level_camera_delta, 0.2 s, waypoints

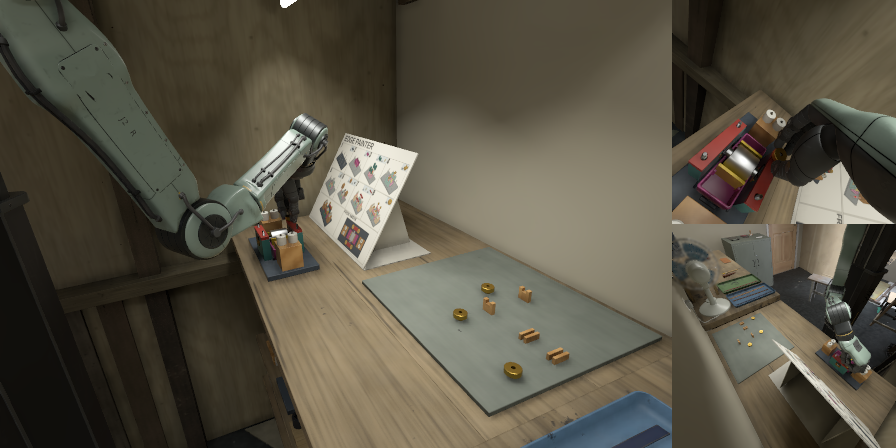R -147 346 977, -2 100 3, -47 -4 88, 19, tips 20 35 149, 31 72 151, 8 73 150, -13 49 80. Base. Camera 1277, -2 37 93, 100 7 0

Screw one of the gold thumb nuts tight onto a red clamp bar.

R500501499500523500481t502525492i498488495m499488494r500500497 B500500500
